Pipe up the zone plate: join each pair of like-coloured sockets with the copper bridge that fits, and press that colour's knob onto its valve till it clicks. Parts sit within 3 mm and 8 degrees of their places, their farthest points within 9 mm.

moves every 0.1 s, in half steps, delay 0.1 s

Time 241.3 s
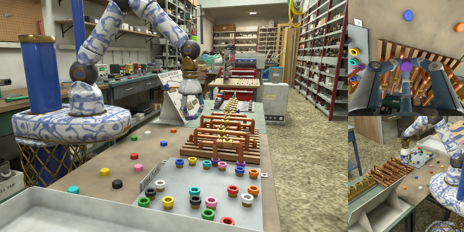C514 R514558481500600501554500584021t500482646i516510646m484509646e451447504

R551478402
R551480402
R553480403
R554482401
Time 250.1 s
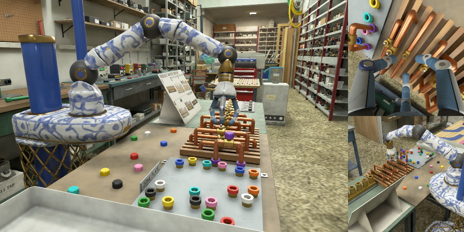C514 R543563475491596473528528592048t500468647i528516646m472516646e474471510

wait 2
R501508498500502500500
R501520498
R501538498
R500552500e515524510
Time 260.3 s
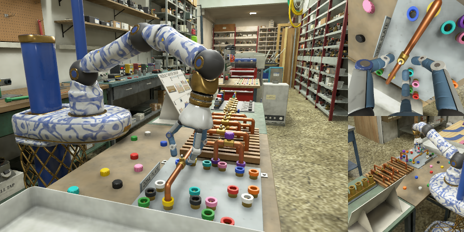C514 R506567405479598501593520469038t500465646i520511646m480511646e471484468

R492478502499500487500t500505500
R491488503499500484500t500504500
R488496504499500484500t500502500i498499500m502499500
R488502504500500486500t500505500i496498500m504498500
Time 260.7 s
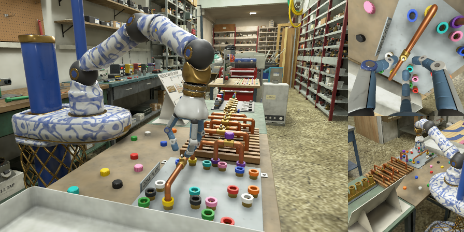C514 R505563406490600501595510469033t500473647i520512647m480511646e467473470

R489504502499500487500t500505500i496498500
R491504499500500490500t500505500i496497500m504498500
R494502501500500493500t500505500i496497500m504498500
Rt500505500i496497500m504498500
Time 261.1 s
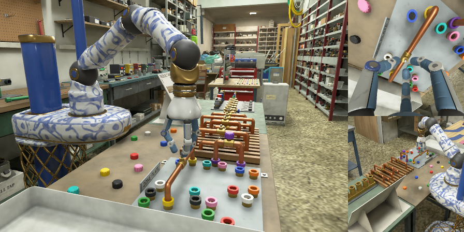C514 R503563406499600500595501469023t500478646i516509647m484509646e464469471

Rt500505500i495498500m504498500
R500500500t500505500i495498500m504498500
Rt500505500i495498500m504498500
Rt500505500i495497500m504498500
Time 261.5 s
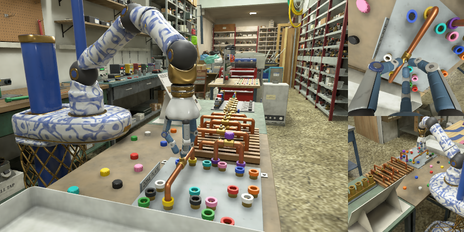C514 R503564406499600500595501469013t500484647i511507647m488507647e464469471

Rt500505500i495497500m504498500
Rt500505500i495497500m504498500
Rt500505500m505497500
Rt500505500i497498499
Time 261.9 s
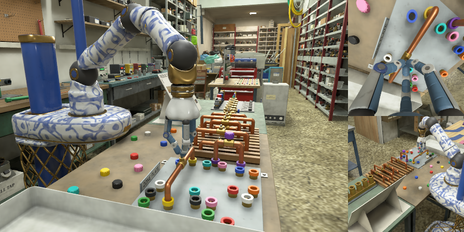C514 R503564406499600500595501469001t500491647i506504648m492504647e464469471

Rt500503499i494497497m505498498
R500500500t500505498i493496496m507496496
R499506497t500505497
R499514497i493496496
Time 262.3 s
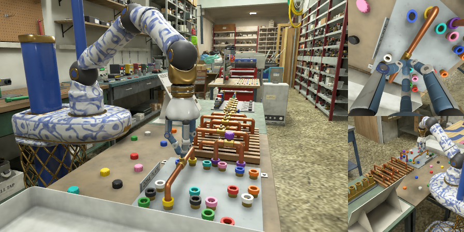C514 R503564406499600500595501469000t500492647i506503648m493504648e464469471

R499520497
R498526499t500506497i489494494m510495494
R500536500
R502532501t500507497m511494494
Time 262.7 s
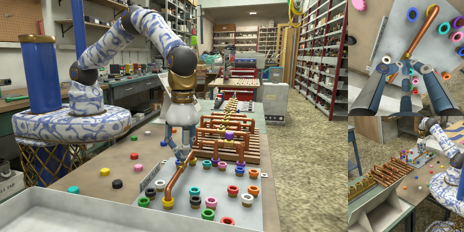C514 R503568406499600500595501469000t500493646i505502647m494503647e465471470

R499528502t500506498m509495495
R500526500500500500500t500505498
hold
R500526500
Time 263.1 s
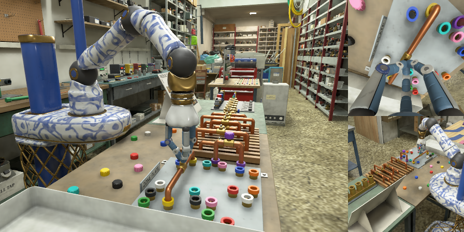C514 R503568406500600499595499469000t500495645i505504647m493505648e465471470

R500522500i490493495
R496502502500500500500t500498500i496497497m503497496
R488482504t500487501i509504499m492504498
R473476508t500481501i517509499m485508499
R454476514t500483501i517509500m485509501
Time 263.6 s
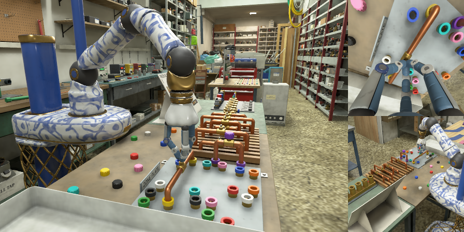C514 R501566406500600499595499469007t500487646i508505646m490506646e463467472

R432490521m490506501e472456522
R415502524500498500500i505503500e468454522
R403514528e463456515
R397520529e460460509
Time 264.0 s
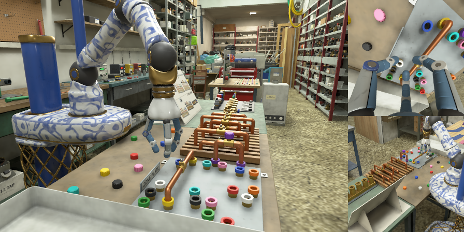C514 R488565410501600499595499469036t500474647i522513647m478513647e458460475

R397526529502500501500e461466504
R397528529e462472498
R397532529e463478494
R400534528e465482488
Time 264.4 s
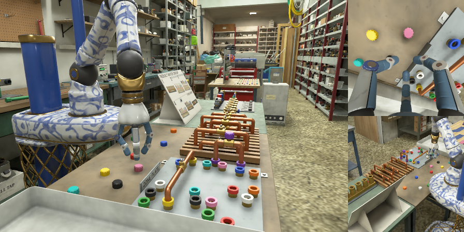C514 R466570416501600499595498469037t500473647i523513646m477513647e449452476

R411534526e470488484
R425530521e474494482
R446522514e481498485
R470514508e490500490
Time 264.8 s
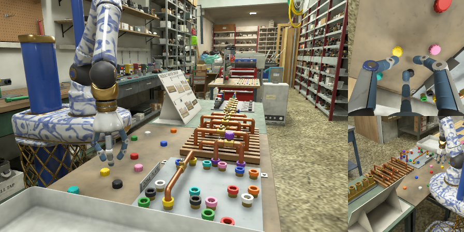C514 R445577423501600499595499469037t500473647i523513646m477513647e440449472

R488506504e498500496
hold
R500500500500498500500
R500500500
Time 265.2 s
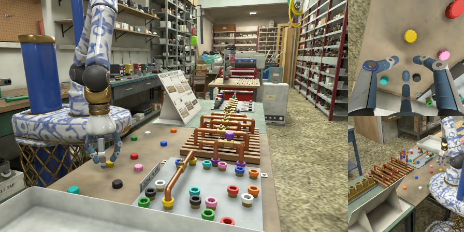C514 R443578423500600499595499469037t500473647i523513646m477513647e440449471

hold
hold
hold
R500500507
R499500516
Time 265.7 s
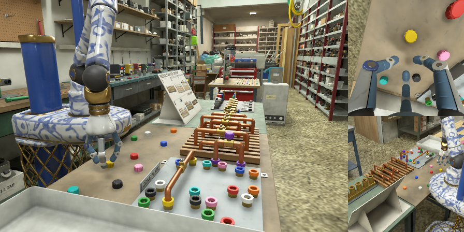C514 R442578423501600499595499470037t500473647i523513646m477513647e440449471

R500500529
R500500542502500501500
R500498549
R499498548
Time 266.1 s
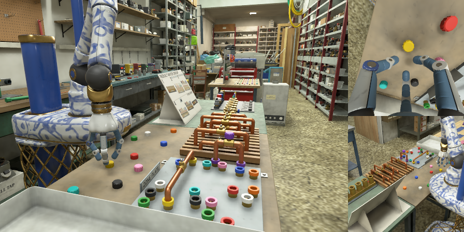C514 R442578431500600500595500470037t500473647i523513646m477513647e439447474

R498500535
R500500522
hold
hold
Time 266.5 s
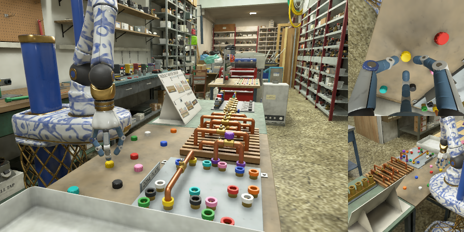C514 R442578437500600500595500470037t500473647i523513646m477513647e437444478

hold
hold
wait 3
R499508502500502500500
R499518502
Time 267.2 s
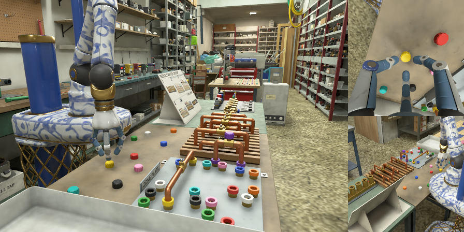C514 R442579437500600500595500470037t500473647i523513646m477513647e438445478

R499530502
R500536500
R500530500
R500518500t500504500i498499500m503498500
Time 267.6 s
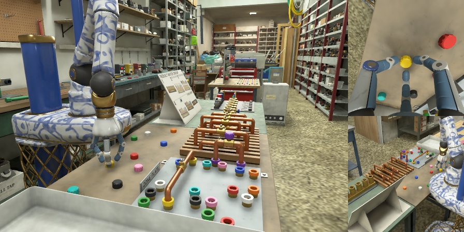C514 R442585438500600500595500469037t500473647i523513646m477513647e439447473

R500510500t500506500i496498500m505497500
Rt500506500i496498500
Rt500506500i496498500m505497500
Rt500506500i496497500m505497500
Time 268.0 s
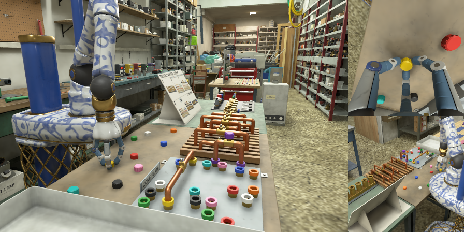C514 R442587438500600500595500469026t500480647i519511647m482510647e440449471

R500500500t500506500i496497500m505497500
Rt500504498i495497498m505497497
Rt500509495i488493494m512493493
Rt500514492i481489489m519489488
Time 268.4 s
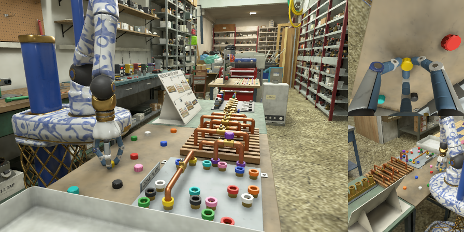C514 R442587438500600500595500469023t500482647i518511647m484510647e440449471

Rt500515492i481489489
Ri482489489
hold
hold
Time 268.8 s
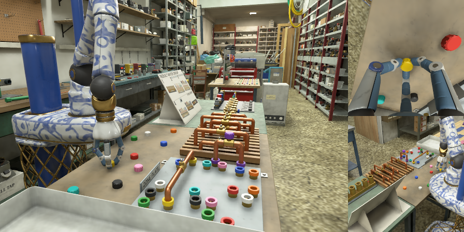C514 R442587438500600500595500469021t500483646i517510646m484509646e440449471

R500490500
R500478500
R502464501
R506454499
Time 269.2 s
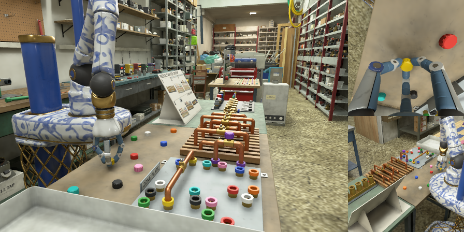C514 R442584438500600500595500469021t500483646i517510646m484509646e439448473

R518442491500502500500e497480549
R531436483502504501500e500482549
R549438475502506501500
R563446468500508500500
